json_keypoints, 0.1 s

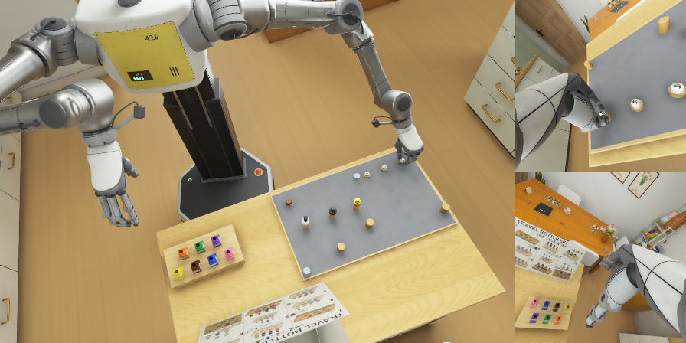R 562 12 548, 0 0 -100, 100 0 0, 104, tips 9 -10 133, 25 112 135, 7 113 135, -11 113 131. L 251 784 38, 0 0 -100, -89 -46 0, 1, tips 17 -38 134, 17 -65 135, 7 -47 75, -11 -44 67. Base. Camera 951 365 1253, -51 -9 -86, 5 99 -13
{"right": {"points": [562.5, 11.8, 667.6, 500.4, 11.5, 547.7, 624.1, 11.5, 547.5], "thumb": [8.8, -10.0, 133.1], "index": [24.9, 112.2, 134.9], "middle": [6.5, 112.7, 135.3], "ring": [-11.4, 113.1, 131.4]}, "left": {"points": [251.1, 784.3, 157.5, 241.5, 779.1, 37.5, 260.6, 788.9, 37.5], "thumb": [16.5, -38.4, 134.2], "index": [16.8, -64.9, 135.5], "middle": [7.0, -47.2, 75.5], "ring": [-10.8, -43.6, 66.9]}, "base": [0.0, 0.0, 0.000]}

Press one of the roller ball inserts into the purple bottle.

{"right": {"points": [562.4, 11.5, 667.7, 500.2, 11.2, 547.9, 623.9, 11.3, 547.6]}, "left": {"points": [253.4, 778.3, 177.1, 244.3, 773.4, 57.1, 262.2, 782.4, 57.0], "thumb": [17.5, -52.4, 130.2], "index": [18.8, -51.9, 131.5], "middle": [7.0, -47.2, 72.4], "ring": [-10.8, -44.6, 64.9]}, "base": [0.2, -0.1, 0.000]}
